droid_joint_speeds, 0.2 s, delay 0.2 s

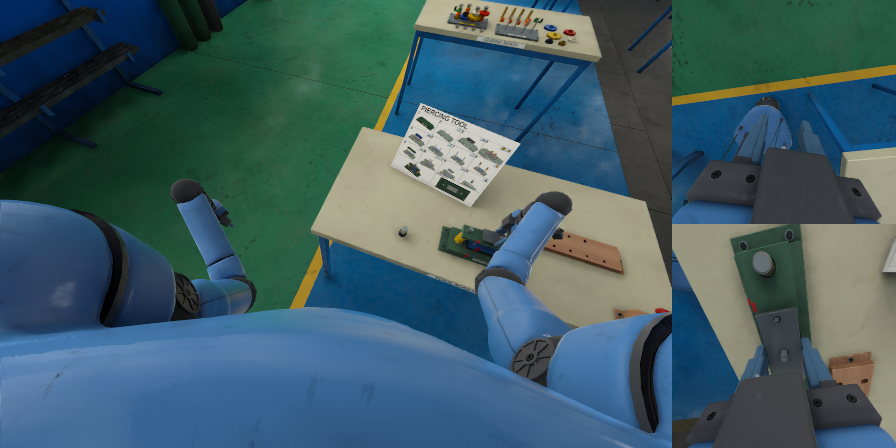R joints 35 33 65 0 -98 -112, 526 -528 128, 0 0 -100, 98 -22 0, 48. L joints 40 10 102 0 -112 19, 393 478 144, 0 0 -100, 85 -52 0, 44. Torso joints 828. Base. Camera 92 11 875, 47 8 -88, 16 -99 0

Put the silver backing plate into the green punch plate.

[0.01, -0.02, 0.08, 0.00, -0.05, -0.01, 0.35, 0.02, -0.01, 0.01, 0.01, 0.00, -0.01, 0.53, 0.001, 0.000, 0.000, 0.00]
